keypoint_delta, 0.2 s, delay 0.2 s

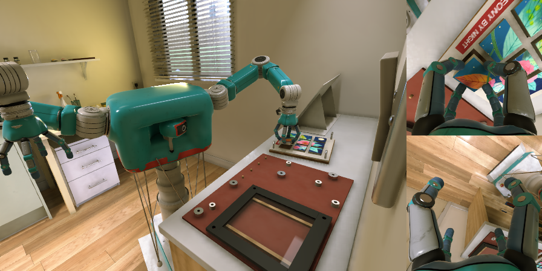R -446 239 470, 0 100 0, 87 0 49, 120, tips 0 -67 123, 66 0 123, 0 66 123, -66 0 123. L 356 414 879, 0 100 -1, 58 1 81, 45, tips 0 29 123, 30 0 122, 0 -29 122, -29 0 122. Base. Camera 472, -3 38 92, 100 8 0

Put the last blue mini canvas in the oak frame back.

R500500499497500498505500503t500500500i500500500m500500500r500500500 L500508501492499490509500514t500490497i485500495m500515495r515500495 B500500500
